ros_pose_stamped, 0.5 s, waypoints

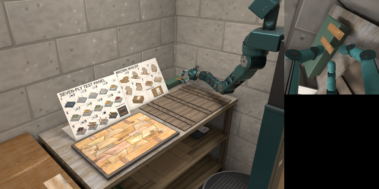R 731 -238 66, 83 3 -56, -56 -3 -83, 34, tips 0 -25 152, 22 13 153, -22 13 152. Base. Camera -466 1303 867, 67 -60 -44, -68 -74 -3
pose: {position: {x: 0.7308, y: -0.2385, z: 0.0658}, orientation: {x: -0.637, y: 0.611, z: -0.329, w: 0.336}}
gripper: {position: 0.0342}
thumb: {thumb_x: 0.0000, thumb_y: -0.0253, thumb_z: 0.1523}
index: {index_x: 0.0218, index_y: 0.0126, index_z: 0.1526}
middle: {middle_x: -0.0223, middle_y: 0.0129, middle_z: 0.1523}
base: {forward: 0.0000, left: 0.0000, turn_left: 0.000}

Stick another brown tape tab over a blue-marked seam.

pose: {position: {x: 0.7330, y: -0.2374, z: 0.0596}, orientation: {x: -0.641, y: 0.613, z: -0.322, w: 0.332}}
thumb: {thumb_x: 0.0000, thumb_y: -0.0249, thumb_z: 0.1522}
index: {index_x: 0.0221, index_y: 0.0125, index_z: 0.1523}
middle: {middle_x: -0.0222, middle_y: 0.0130, middle_z: 0.1523}
